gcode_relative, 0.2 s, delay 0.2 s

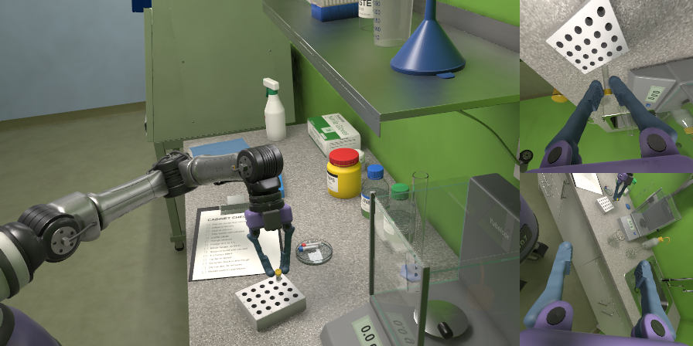R 355 -62 332, 13 83 -54, 92 10 38, 100. L 422 498 119, 28 -25 -93, 66 75 -1, 11. Camera 909 -118 747, -56 68 -47, 80 59 -9

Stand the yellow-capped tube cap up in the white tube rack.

T2 G91 G1 X1.3 Y-3.0 Z-7.1 A-2.5 B-0.4 C2.6 S10.2
